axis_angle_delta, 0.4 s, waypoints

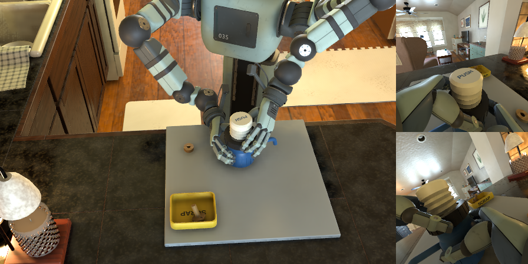R 498 173 966, 22 96 -17, 98 -22 2, 73, tips 14 -4 105, 17 83 105, 3 81 106, -11 81 104. L 498 176 1012, 32 -62 -72, -89 -46 0, 80, tips 11 6 104, 19 -89 104, 2 -84 106, -12 -102 97. Base. Camera 1273 393 1799, -66 -29 -69, -38 93 -3

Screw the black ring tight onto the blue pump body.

right position: -0.1 0.1 0.0; rotation: 0.11 -0.56 0.82 0.3; gripper: 5.8; thumb: -0.1 2.8 0.1; index: -0.2 -1.5 0.2; middle: 0.1 -1.5 0.0; ring: 0.1 -0.5 0.0
left position: 0.1 -0.2 -0.2; rotation: -0.01 0.00 -1.00 40.2; gripper: 6.4; thumb: -0.1 -0.9 0.0; index: -0.1 0.4 0.1; middle: 0.1 1.5 0.0; ring: 0.0 0.1 0.1
base: 0.0 0.0 0.0
